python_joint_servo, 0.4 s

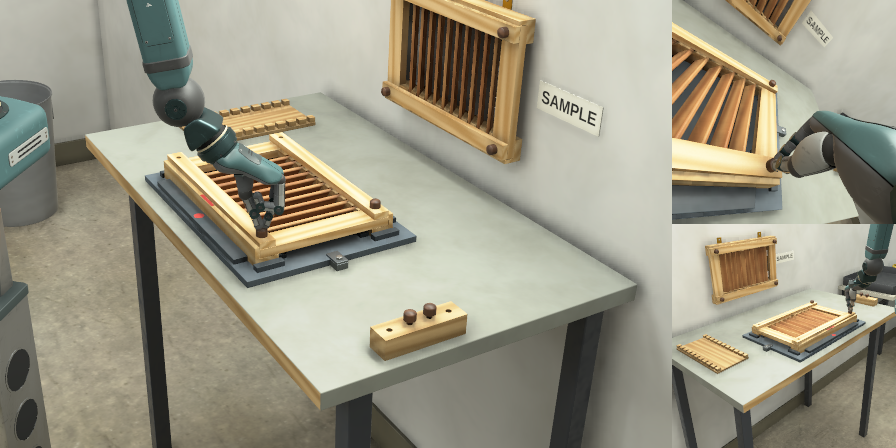R joints 76 35 135 -27 0, 182 -420 70, 0 -1 -100, 25 -97 1, 0, tips 14 44 125, 17 54 126, 6 44 71. Torso joints 749. Base. Camera -1109 -831 763, 87 19 -46, 23 -97 1
arm.servo_j([1.323, 0.604, 2.357, -0.473, 0.001])
arm.gripper.move(0.000)
arm.move_thumb(0.014, 0.044, 0.125)
arm.move_index(0.017, 0.054, 0.126)
arm.move_middle(0.006, 0.044, 0.071)
torso.move(0.749)
base.move(0.000, 0.000, 0.000)

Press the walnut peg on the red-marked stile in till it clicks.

arm.servo_j([1.401, 0.545, 2.252, -0.298, -0.004])
arm.gripper.move(0.001)
arm.move_thumb(0.015, 0.032, 0.125)
arm.move_index(0.016, 0.062, 0.126)
arm.move_middle(0.006, 0.044, 0.073)
